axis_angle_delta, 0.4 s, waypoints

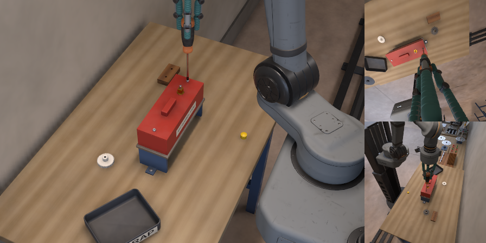R 470 -205 315, 1 0 -100, 37 -93 0, 31. Base. Camera 70 694 1059, 28 -61 -74, -91 -42 0

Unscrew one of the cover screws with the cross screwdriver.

position: -0.1 0.1 -0.2; rotation: -0.01 0.00 1.00 55.6; gripper: 2.0
base: 0.0 0.0 0.0
